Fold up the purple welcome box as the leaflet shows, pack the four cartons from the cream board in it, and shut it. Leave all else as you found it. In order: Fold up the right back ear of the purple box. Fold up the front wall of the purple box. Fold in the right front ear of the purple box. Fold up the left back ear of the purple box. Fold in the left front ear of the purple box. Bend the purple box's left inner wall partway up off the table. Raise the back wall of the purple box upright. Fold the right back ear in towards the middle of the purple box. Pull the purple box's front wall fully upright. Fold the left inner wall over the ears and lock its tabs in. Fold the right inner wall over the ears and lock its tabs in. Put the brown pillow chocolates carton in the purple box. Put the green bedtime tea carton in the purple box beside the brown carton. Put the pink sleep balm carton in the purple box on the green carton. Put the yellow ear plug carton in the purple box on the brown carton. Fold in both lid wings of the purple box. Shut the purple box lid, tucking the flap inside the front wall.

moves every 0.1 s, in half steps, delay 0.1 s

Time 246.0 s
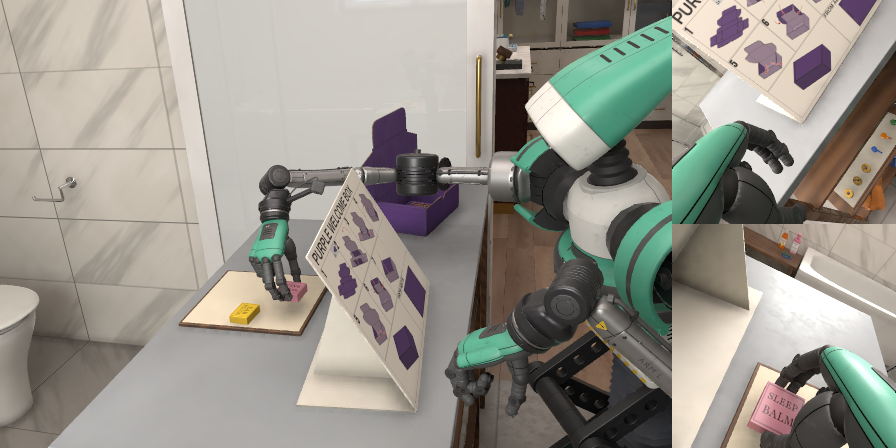C523 R466648536523597491464500407045t515515624i524575625m506575625r490540561l479539555e540613592 L540638420501600499579499439040t515481625i524426625m507426625r490460566l479461559e618640376

R528490611500512500500
R538484605499516498500t501513498r500501497l500501498
R550472595499522498500
R562462587500528500500
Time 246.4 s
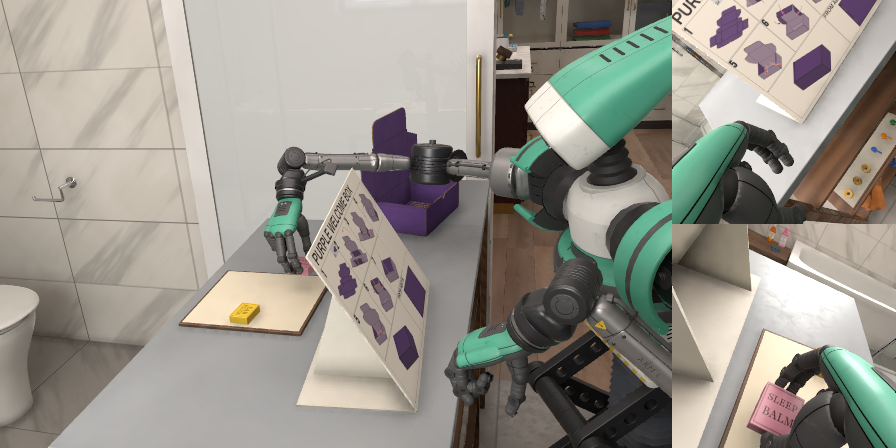C523 R475644560521597488452500412045t515515624i524575625m506575625r491541558l479540553e553612607 L540638420501600499579499439040t515481625i524426625m507426625r490460566l479461559e618640376

R573458577500534500500r499501498l500501499
R580458571502536499500
R580462564502538499500
R581470560499538498500t501512499r500502499l500501499
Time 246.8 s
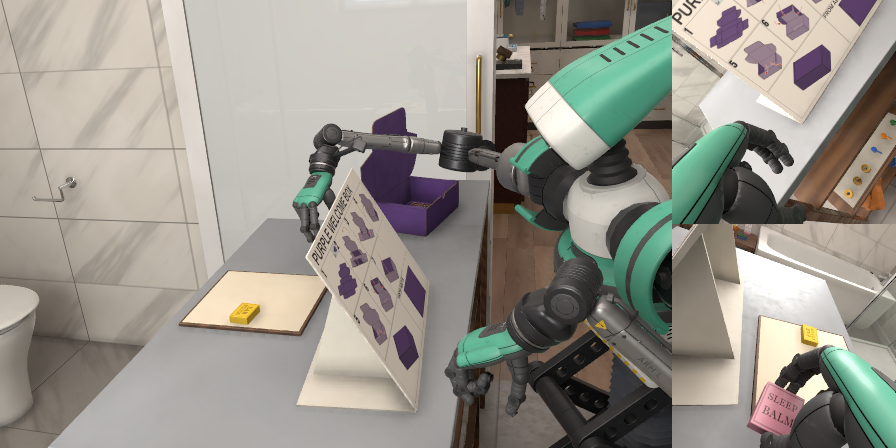C523 R489637574518597484434500425045t515515624i524575625m506575625r490542556l478541552e576609621 L540638420501600499579499439040t515481625i524426625m507426625r490460566l479461559e618640376

R581478560499538498500
R580486558499540498500e618488520
R577492557499540498500e619492510
R577496557500538500500e618496500
